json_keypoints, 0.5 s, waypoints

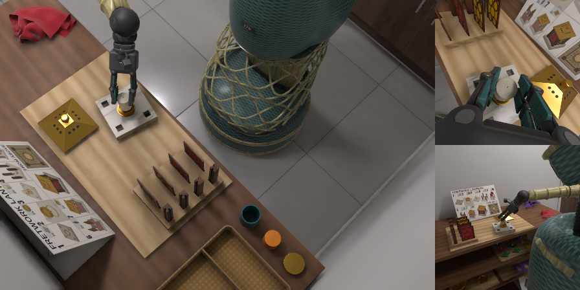R 703 -100 115, 56 41 -72, 59 -81 0, 38. Camera 1115 534 1506, -32 -21 -92, -65 76 6
{"arm": {"points": [635.9, -148.8, 201.8, 685.5, -76.4, 114.9, 719.9, -123.4, 114.9]}}

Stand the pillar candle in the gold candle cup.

{"arm": {"points": [635.8, -148.4, 185.8, 688.3, -80.1, 98.9, 716.9, -119.1, 98.9]}}
